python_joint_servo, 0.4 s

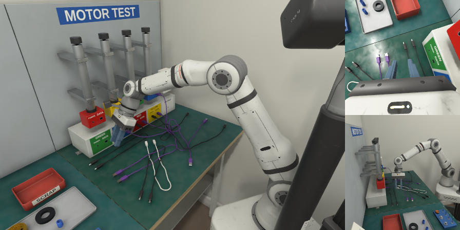R joints -42 31 84 33 58 -84, 459 500 107, -17 46 -87, 94 34 0, 30. Torso joints 329. Base. Camera -269 484 616, 83 -26 -49, -30 -95 0
arm.servo_j([-0.738, 0.540, 1.463, 0.572, 1.007, -1.461])
arm.gripper.move(0.030)
torso.move(0.329)
base.move(0.000, 0.000, 0.000)

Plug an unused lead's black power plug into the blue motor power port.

arm.servo_j([-0.819, 0.740, 1.233, 0.569, 1.118, -1.593])
